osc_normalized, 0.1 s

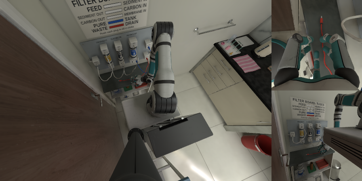R 448 51 99, 43 57 -70, 58 -77 -27, 41, tips 0 -28 147, 27 -9 147, 17 23 147, -17 23 146, -27 -9 146. Base. Camera -4 168 1013, 34 -11 -93, -31 -95 0

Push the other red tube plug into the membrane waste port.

[0.075, 0.088, -0.043, -0.010, -0.015, 0.030, 0.48, 0.000, 0.000, 0.000, 0.000, 0.000, 0.000, 0.000, 0.000, 0.000, 0.000, 0.000, 0.000, 0.000, 0.000, 0.000, 0.000, 0.000, 0.000]
